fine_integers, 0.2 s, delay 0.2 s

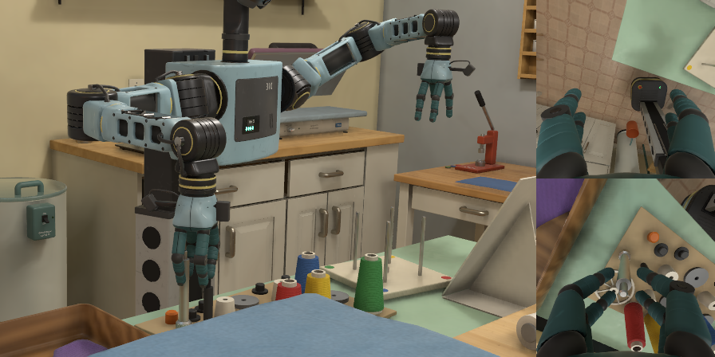R 356 -597 120, 0 0 -100, -34 94 0, 28, tips 19 -22 131, 19 22 131, -19 22 131, -19 -22 131. L 449 298 316, 0 0 -100, 0 -100 0, 112, tips 19 66 131, 19 -66 131, -19 -66 131, -19 66 131. Base. Camera 1075 -1655 524, -48 86 -19, 87 49 3
35634,-59743,11962,5404,-30930,-3,2799,1857,-2191,13107,1857,2228,13126,-1857,2169,13105,-1857,-2200,13084,44854,29783,31583,-31414,-12,36,11170,1857,6610,13104,1857,-6610,13103,-1857,-6609,13104,-1857,6614,13101,0,0,0

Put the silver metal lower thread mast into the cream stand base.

35632,-59749,11960,5403,-30930,-2,1361,1857,-1408,13109,1857,1469,13125,-1857,1414,13105,-1857,-1569,13085,44842,29769,31593,-31420,-3,17,11170,1857,6610,13104,1857,-6610,13103,-1857,-6609,13104,-1857,6614,13101,8,19,1
